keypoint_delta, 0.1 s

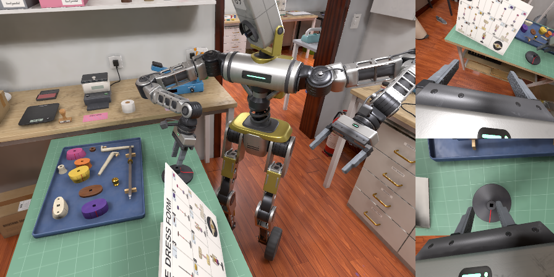R -123 645 814, -30 94 -15, -43 1 90, 49. L 344 464 593, -72 60 -35, -43 0 90, 110. Base. Camera 751, 0 56 83, 100 0 0

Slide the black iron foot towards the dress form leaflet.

R502503517501500500500500499 L500500500
